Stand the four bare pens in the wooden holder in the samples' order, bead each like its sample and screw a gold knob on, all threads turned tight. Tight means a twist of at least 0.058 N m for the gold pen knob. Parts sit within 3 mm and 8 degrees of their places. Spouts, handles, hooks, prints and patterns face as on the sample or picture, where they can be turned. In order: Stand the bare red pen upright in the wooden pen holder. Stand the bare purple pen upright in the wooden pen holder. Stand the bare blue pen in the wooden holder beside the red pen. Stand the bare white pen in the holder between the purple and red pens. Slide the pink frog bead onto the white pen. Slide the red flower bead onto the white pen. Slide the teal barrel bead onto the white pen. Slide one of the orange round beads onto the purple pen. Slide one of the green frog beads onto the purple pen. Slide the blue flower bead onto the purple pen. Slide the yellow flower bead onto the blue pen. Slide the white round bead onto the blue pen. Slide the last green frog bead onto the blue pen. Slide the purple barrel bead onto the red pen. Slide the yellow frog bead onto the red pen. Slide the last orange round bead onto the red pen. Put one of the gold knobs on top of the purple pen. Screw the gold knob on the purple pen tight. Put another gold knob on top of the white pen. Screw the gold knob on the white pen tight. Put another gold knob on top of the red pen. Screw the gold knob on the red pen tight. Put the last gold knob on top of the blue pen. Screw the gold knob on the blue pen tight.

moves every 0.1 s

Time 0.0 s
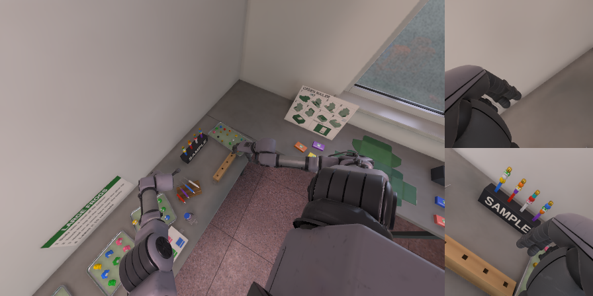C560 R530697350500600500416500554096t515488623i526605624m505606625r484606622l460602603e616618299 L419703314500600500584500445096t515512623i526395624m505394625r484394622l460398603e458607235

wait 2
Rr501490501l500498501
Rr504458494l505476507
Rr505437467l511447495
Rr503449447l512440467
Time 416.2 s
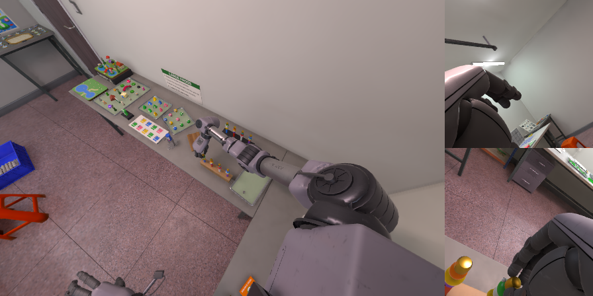C560 R471704353499600500432500427011t515533625i522560626m505559626r489540566l473538559e529632311 L405649216423561520558579481096t515512623i526395624m505394625r484394622l460398603e512648140

Rt500499500i500500499m500494500
Rt500504499i500498499m500498499
Rt501510497i500496499m500497498r500501498l500500499
Rt501513496i500495499r500500497l500500497
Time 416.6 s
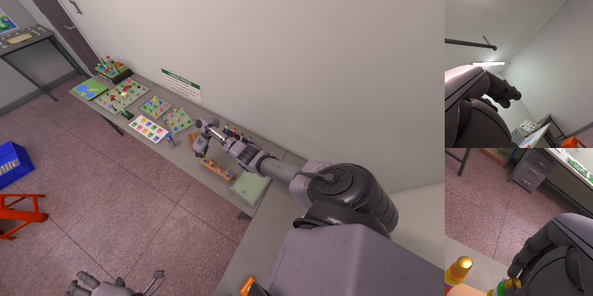C560 R471703353499600500432500427009t515534624i521559625m505557626r489540565l473538559e529632311 L405649216423561520558579481096t515512623i526395624m505394625r484394622l460398603e512648140

Rm500496498r500500497
R500501500500512499500i499494498m500495498r500500497
R500501501500532499500i499493498r500500497l500500498
R501501500500548500500t502511497m500494497r500500497l500500498
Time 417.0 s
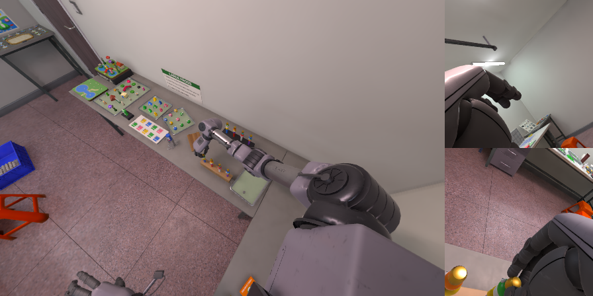C560 R471704354501600500414501449008t514535624i521559625m505557626r489540561l473538556e535636308 L405649216423561520558579481096t515512623i526395624m505394625r484394622l460398603e512648140

R501501500500554501500t502513496i499492497r500500497l500500498
R500501499500556501500t502514496m500493497r500501497l500501498
R499500500500555501500t502515495m500494497l500501498
R499500500501555500500r500501498l500501498
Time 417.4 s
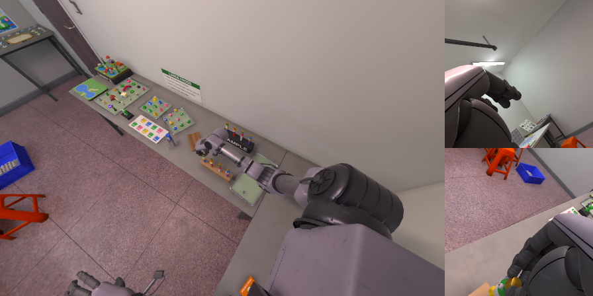C560 R471704354500600499403501525008t514534624i521558625m505557625r488541557l473539553e549647294 L405649216423561520558579481096t515512623i526395624m505394625r484394622l460398603e512648140

R499501501501555500500r500501499l500501498
R498500500501555500500
R499500500501555500500r500501499l500501499
R498500500501556500500
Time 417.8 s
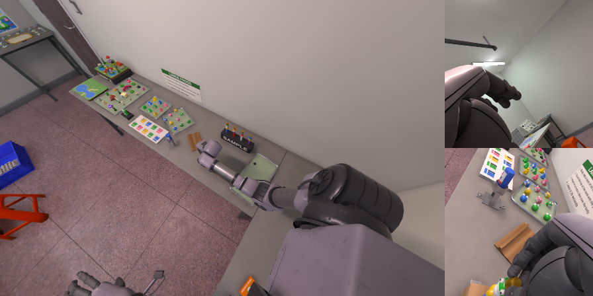C560 R471704354500600499449501586008t515535624i521558625m505557625r488542556l472540551e543651279 L405649216423561520558579481096t515512623i526395624m505394625r484394622l460398603e512648140

R498500500501555499500
R498500500501554499500
R499500500501555499500
R499500500501555499500
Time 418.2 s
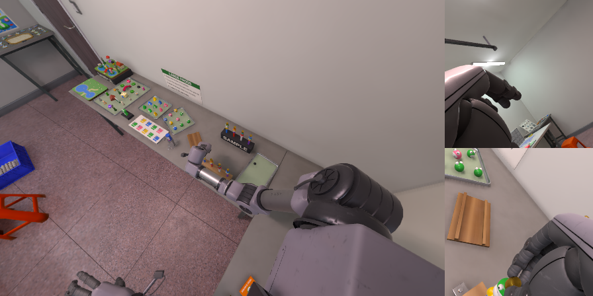C560 R470704354499600500524501597008t515535624i521558625m505557625r488542556l472540551e528648275 L405649216423561520558579481096t515512623i526395624m505394625r484394622l460398603e512648140

R499500501500556499500
R499500501500550499500
R500499500500541498500
R501500499500528498500t501507498i500496499m500497499
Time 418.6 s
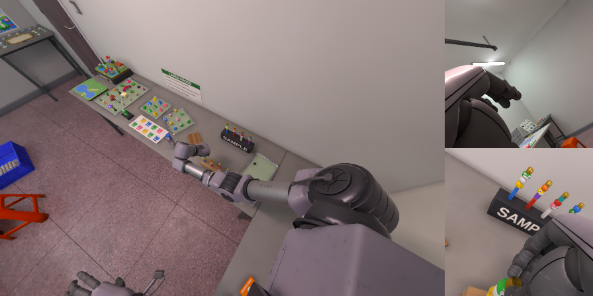C560 R470704354500600500578500562008t514535624i521558625m505557625r488542556l472540551e511637284 L405649216423561520558579481096t515512623i526395624m505394625r484394622l460398603e512648140

Rt499500500i500499500m500499500
Rt500499500i500501500m500501500
R501500500499500500500
R500500500t501500500i500501500m500501500
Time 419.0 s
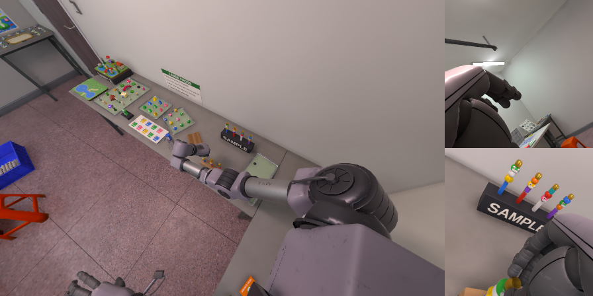C560 R470704354500600500582500558011t514533624i522560625m505558625r488542556l472540551e508634287 L405649216423561520558579481096t515512623i526395624m505394625r484394622l460398603e512648140

Rt500499500i500501500m500501500
Rt500495500i501505500m500506500r500500501
Ri501506500m500507500r500498505l500499504
Rt501497500i500504500m500505500r500498506
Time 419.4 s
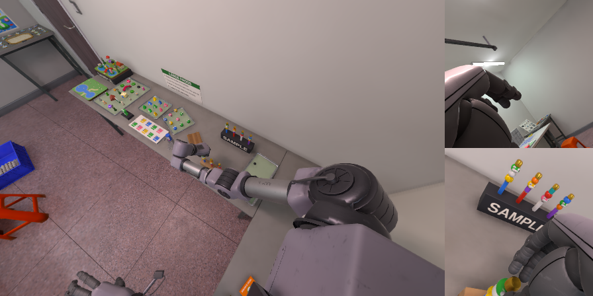C560 R470704354500600500582500558021t514528625i522565625m505564625r488541559l472539553e508634287 L405649216423561520558579481096t515512623i526395624m505394625r484394622l460398603e512648140

Rt501500500i500501500r500498506l500499505
Rr500500505l500499504
Rr500500504l500499504
hold
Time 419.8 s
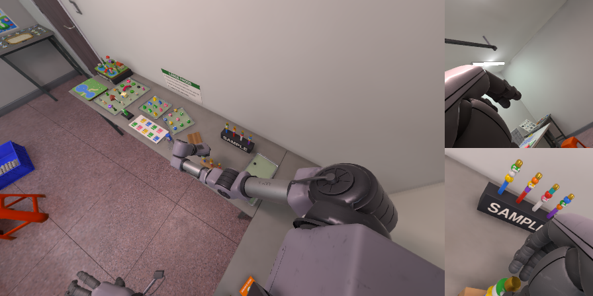C560 R470704354500600500582500558021t515529625i522565625m505565625r489540565l473538558e508634287 L405649216423561520558579481096t515512623i526395624m505394625r484394622l460398603e512648140

hold
R499500500500479500500
R499500500500457501500
R502501498500447500500
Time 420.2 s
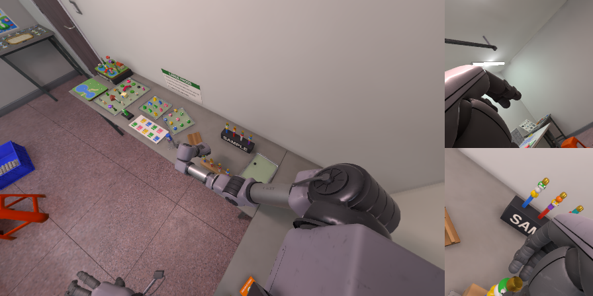C560 R470704354500600499554501584021t515529625i522565625m505565625r489540566l473538559e515640282 L405649216423561520558579481096t515512623i526395624m505394625r484394622l460398603e512648140

R501500500501445500500
R500499501501445501500
R501500500501444501500
R501499499500444501500
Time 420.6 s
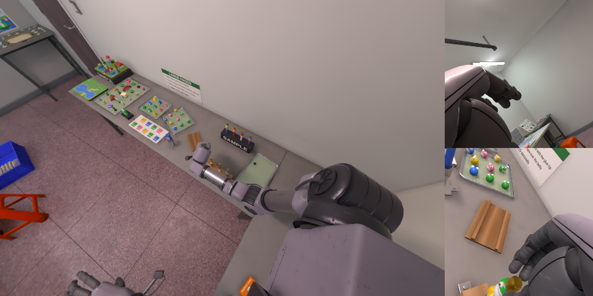C560 R470704354501600500479501598021t515529625i522565625m505565625r489540566l473538559e533650275 L405649216423561520558579481096t515512623i526395624m505394625r484394622l460398603e512648140

R500499500500446501500
R500498501500445501500
R501499500500445501500
R501499500500444501500
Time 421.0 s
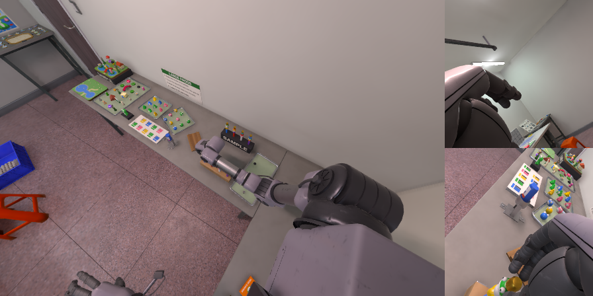C560 R470704354501600500416501555021t515529625i522565625m505565625r489540566l473538559e546650283 L405649216423561520558579481096t515512623i526395624m505394625r484394622l460398603e512648140

R500499501500445501500
R500498501500444501500
R500498501499445501500
R500499501499445501500
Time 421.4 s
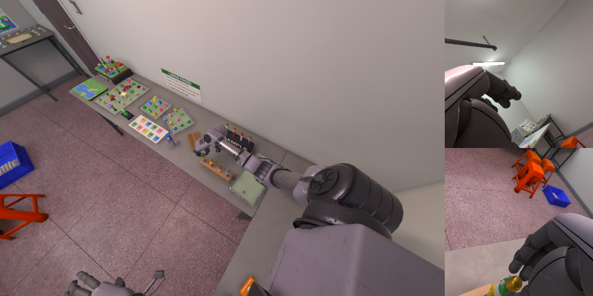C560 R470704354501600501402501480021t515529625i522565625m505565625r489540566l473538559e546644299 L405649216423561520558579481096t515512623i526395624m505394625r484394622l460398603e512648140

R499499501499446501500
R499498501499454500500
R499498500499466500500
R500499499499480500500
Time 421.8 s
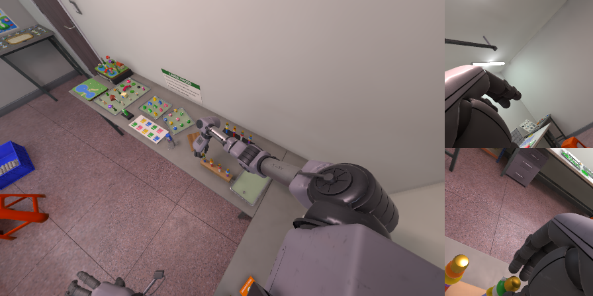C560 R470704354499600501430500428021t515529625i522565625m505565625r489540566l473538559e530632311 L405649216423561520558579481096t515512623i526395624m505394625r484394622l460398603e512648140

hold
hold
Rt500502500i500498500m500498500
Rt500505500i500495500m500495500
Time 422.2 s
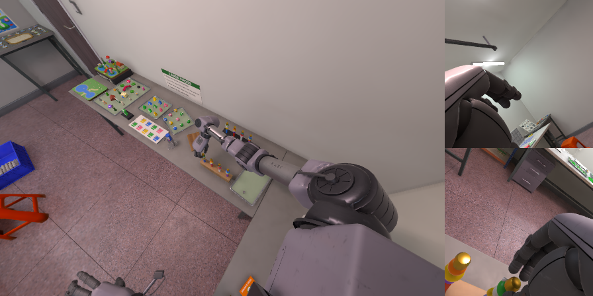C560 R470704354500600500432500427019t515530625i522564625m505564625r489540566l473538559e527630312 L405649216423561520558579481096t515512623i526395624m505394625r484394622l460398603e512648140

Rt500505500m500495500
Rt500505500i500495500m500495500
Rt500505500i500495500m500495500
Rt500500499i500499500m500495500
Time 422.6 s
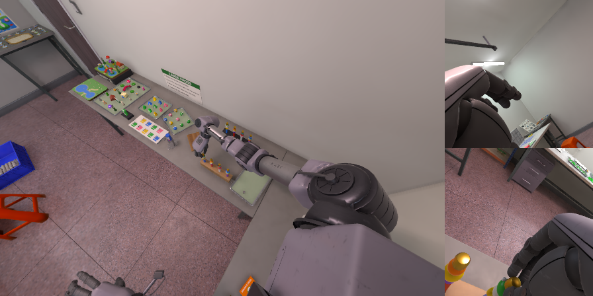C560 R470704354500600500432500427010t515533625i522559626m505558626r489540566l473538559e527630312 L405649216423561520558579481096t515512623i526395624m505394625r484394622l460398603e512648140

Rt500503499i500498499m500499499
Rt501510497i500496498m500497498r500500499l500500499
Rt501513496i500494498r500500497l500500497
Rm500496498
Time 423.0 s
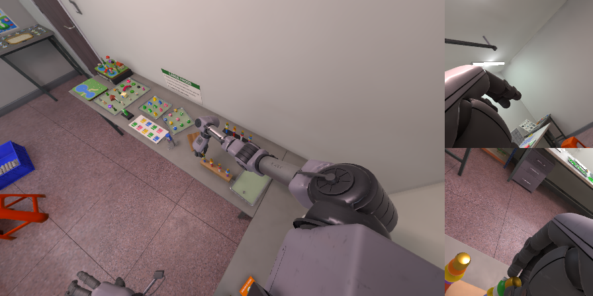C560 R470704354500600500432500427009t515535624i522559625m505558625r489540564l473538557e527630312 L405649216423561520558579481096t515512623i526395624m505394625r484394622l460398603e512648140

R500500500500503500500r500500497
R500500500500522500500t501510497r500500497l500500498
R501501500500542499500m500495498l500500498
R502501498500551500500r500500497l500500498
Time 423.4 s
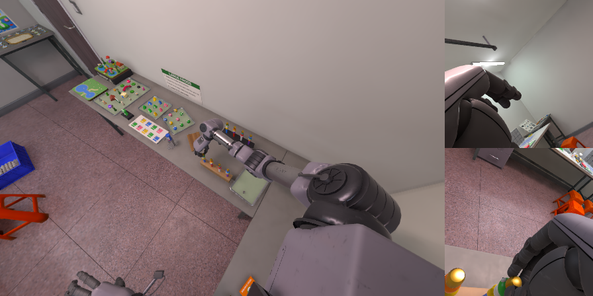C560 R471704354501600500409501458008t515535624i522559625m505558625r489540560l473538555e537637307 L405649216423561520558579481096t515512623i526395624m505394625r484394622l460398603e512648140

R500500498500554501500t502512497i499493498m500494498l500501498
R499500499500555501500t502513496i499492497m500494497r500501497l500501498
R499500499500556501500t502514495l500501498
R499500499501556500500m500494497r500501498l500501498
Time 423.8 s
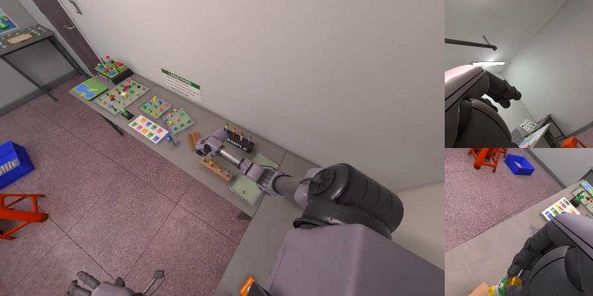C560 R470704354500600499406501534008t515535624i521559625m505557625r488541557l473539552e549648292 L405649216423561520558579481096t515512623i526395624m505394625r484394622l460398603e512648140

R499500499501555500500r500501499
R499500500501556500500r500501499l500501499
R499500500501554500500
R498499500501555499500
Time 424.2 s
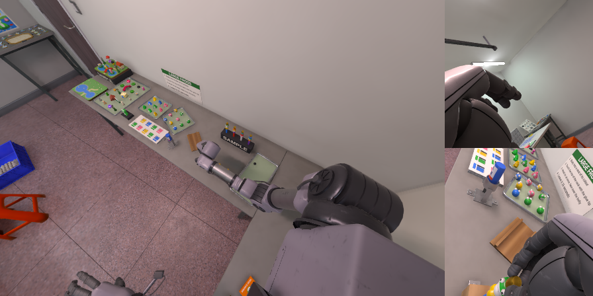C560 R470704354499600499457501590008t515536624i522559625m505557625r488542556l472540551e542651278 L405649216423561520558579481096t515512623i526395624m505394625r484394622l460398603e512648140

R498500500501555499500
R498499501501556499500
R499499501501555499500
R499499501501556499500
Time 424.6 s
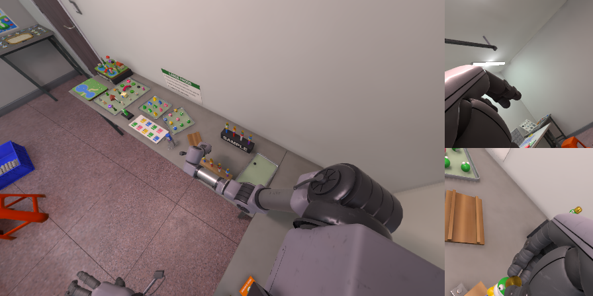C560 R470704354499600499534501594008t515536624i522559625m505557625r488542556l472540551e526647276 L405649216423561520558579481096t515512623i526395624m505394625r484394622l460398603e512648140

R499499501500554498500
R500499501500545498500
R500499500500534499500t502510497i499494498m500496498r500501500
R501499500500519499500t501503499i500498499m500498499r500501500
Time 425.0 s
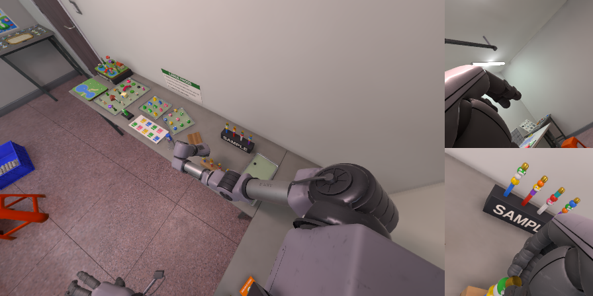C560 R470704354499600500580500559008t515535624i522559625m505557625r488543556l472540551e509636285 L405649216423561520558579481096t515512623i526395624m505394625r484394622l460398603e512648140

R500499500500507499500t500499500i500501500m500501500r500499500
Rr500499500
Ri500501500m500501500
Rt500499500i500501500m500501500
